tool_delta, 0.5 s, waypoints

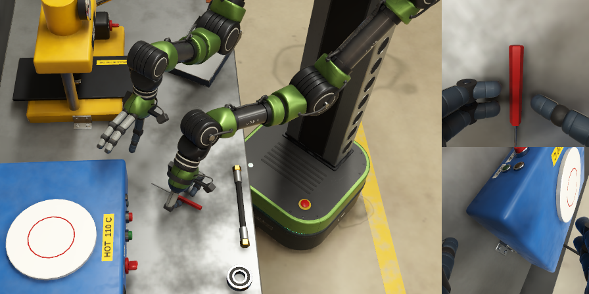R -196 1249 893, -43 63 -65, -34 -78 -53, 126, tips 0 -75 146, 12 74 147, -12 74 147. L -36 1375 821, 0 100 0, -55 0 -83, 29, tips 0 24 129, 12 -22 130, -12 -22 130. Camera 1383, 3 81 58, 100 -4 0

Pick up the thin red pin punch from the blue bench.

R500501500501500500500i500500500m500500500 L500499513499500500501t500500501i500500500m500500500
